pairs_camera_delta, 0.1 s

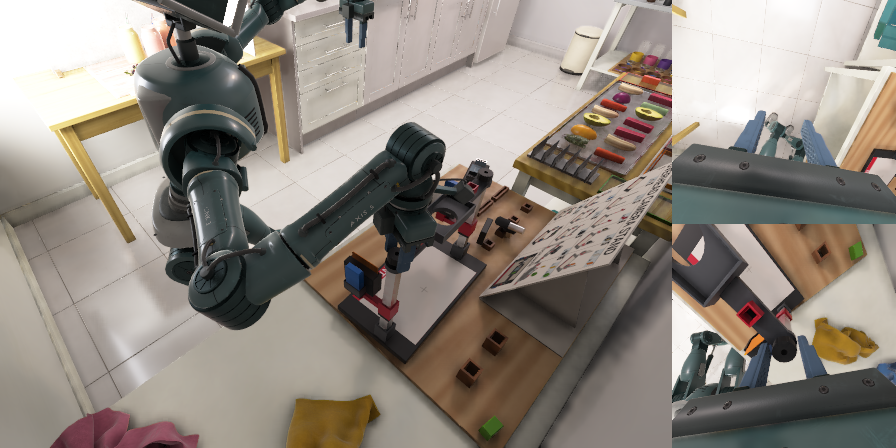R 105 53 633, 1 71 70, 32 67 -67, 39. L 64 -597 1209, 1 70 71, 65 53 -54, 50. Base. Camera 1544, 0 -70 -71

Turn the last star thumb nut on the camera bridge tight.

R: position x=+0 y=+0 z=+0 rotation rx=+0.0 ry=+0.4 rz=+0.4 grip=-14 | L: position x=+0 y=+0 z=+0 | base forward=+0 left=+0 turn_left=+0.0
